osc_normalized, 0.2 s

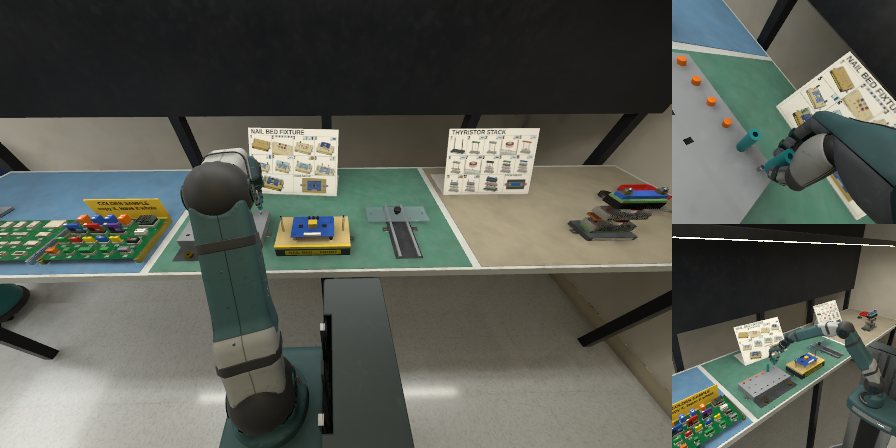R 226 -628 101, 0 0 -100, 24 -97 0, 13, tips 15 32 124, 21 60 126, 4 58 125. Base. Head -92 43. Camera -62 89 648, -2 -73 -68, -100 3 0

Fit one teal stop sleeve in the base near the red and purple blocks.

[-0.150, 0.053, 0.213, -0.002, 0.003, -0.060, 1.00, 0.000, 0.000, 0.000, 0.000, 0.000, 0.000, 0.000, 0.000, 0.000, 0.000, 0.000, 0.000, 0.000, 0.000]
